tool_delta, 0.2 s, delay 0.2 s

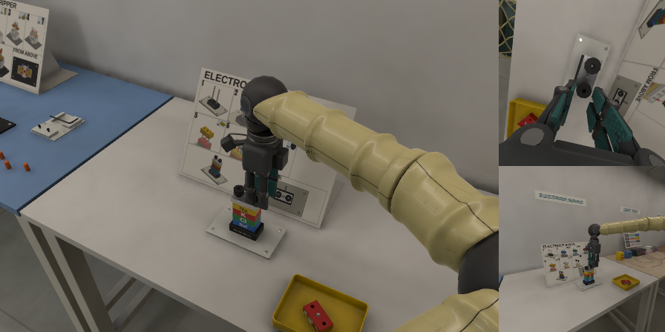R 29 600 626, 0 100 0, 46 0 89, 30. Base. Camera 744, 0 64 77, 100 -1 0

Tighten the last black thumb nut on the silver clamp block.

R505510501500500406500 B500500500
